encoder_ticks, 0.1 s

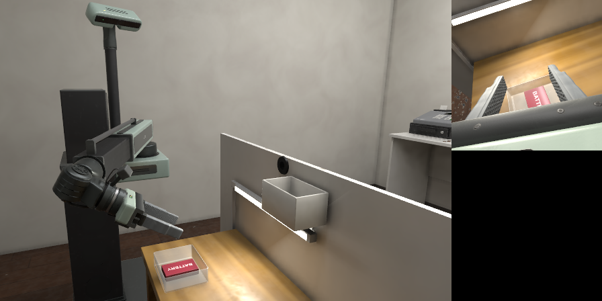R joints 110 270 59 -101 84, 1 -772 133, 86 -11 -50, -13 -99 0, 70. Torso joints 517. Camera -183 -1506 484, 40 89 -21, 92 -40 1
3297,270,2721,904,3001,70,517

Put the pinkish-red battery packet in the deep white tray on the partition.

3298,270,2725,903,3002,70,489
